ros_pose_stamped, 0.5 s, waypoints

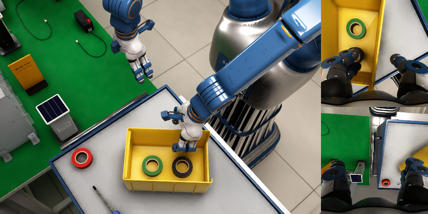R 535 -132 1152, 0 0 -100, 0 100 0, 115, tips 0 -72 116, 15 70 117, -15 70 117. L 542 112 1069, 30 -17 -94, -50 -87 0, 60, tips 0 43 116, 15 -39 117, -15 -40 117. Camera 810 370 1913, -29 -37 -88, -79 61 0
right_pose: {position: {x: 0.5349, y: -0.1317, z: 1.1518}, orientation: {x: 0.000, y: -1.000, z: 0.000, w: 0.000}}
right_gripper: {position: 0.1146}
right_thumb: {thumb_x: 0.0000, thumb_y: -0.0716, thumb_z: 0.1158}
right_index: {index_x: 0.0152, index_y: 0.0704, index_z: 0.1174}
right_middle: {middle_x: -0.0152, middle_y: 0.0704, middle_z: 0.1174}
left_pose: {position: {x: 0.5417, y: 0.1117, z: 1.0690}, orientation: {x: 0.951, y: -0.255, z: 0.168, w: 0.044}}
left_gripper: {position: 0.0600}
left_thumb: {thumb_x: 0.0000, thumb_y: 0.0429, thumb_z: 0.1160}
left_index: {index_x: 0.0153, index_y: -0.0391, index_z: 0.1173}
left_middle: {middle_x: -0.0150, middle_y: -0.0402, middle_z: 0.1173}

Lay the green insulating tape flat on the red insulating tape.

right_pose: {position: {x: 0.5350, y: -0.1319, z: 1.1521}, orientation: {x: 0.000, y: -1.000, z: 0.000, w: 0.000}}
left_pose: {position: {x: 0.5423, y: 0.1123, z: 1.1164}, orientation: {x: 0.950, y: -0.258, z: 0.169, w: 0.045}}
left_gripper: {position: 0.0618}
left_thumb: {thumb_x: 0.0000, thumb_y: 0.0435, thumb_z: 0.1158}
left_index: {index_x: 0.0155, index_y: -0.0402, index_z: 0.1172}
left_middle: {middle_x: -0.0151, middle_y: -0.0418, middle_z: 0.1166}
